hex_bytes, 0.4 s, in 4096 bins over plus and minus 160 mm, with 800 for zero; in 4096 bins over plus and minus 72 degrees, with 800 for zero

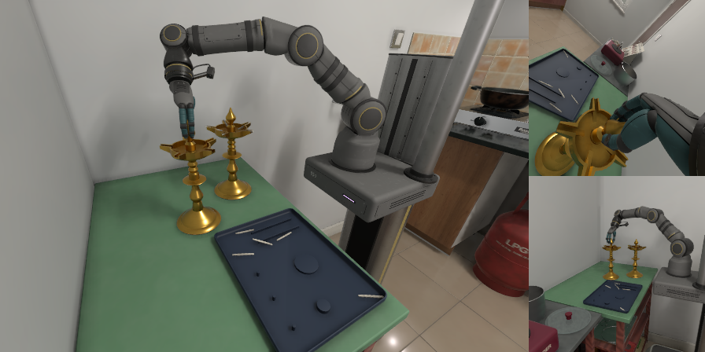R -176 190 566, 0 100 0, 23 0 -97, 23, tips 13 22 104, 18 57 105, 4 59 105. Base. Camera 467, 2 48 88, 100 -4 0

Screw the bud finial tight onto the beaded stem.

7F880D7F2803803CB1E448008008007FA7ED7FF8007F47FA800800800
